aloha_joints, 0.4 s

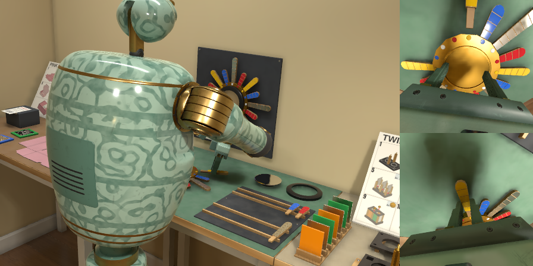R joints 68 3 -69 60 101 -103 -41, 517 30 30, -14 22 -96, -83 -56 -1, 17. L joints 97 31 -118 105 101 -74 31, 443 142 28, 0 1 -100, -91 -41 -1, 80. Torso joints 301. Base. Camera -728 -812 667, 76 56 -31, 60 -80 5
[1.689, 0.541, -2.058, 1.827, 1.756, -1.296, 0.546, 0.73, 1.191, 0.044, -1.197, 1.050, 1.758, -1.794, -0.709, 0.16, 0.301, 0.000, 0.000, 0.000]

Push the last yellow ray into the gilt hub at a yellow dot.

[1.688, 0.541, -2.058, 1.826, 1.756, -1.295, 0.545, 0.80, 1.176, 0.027, -1.206, 1.027, 1.731, -1.772, -0.714, 0.00, 0.301, 0.000, 0.000, 0.000]
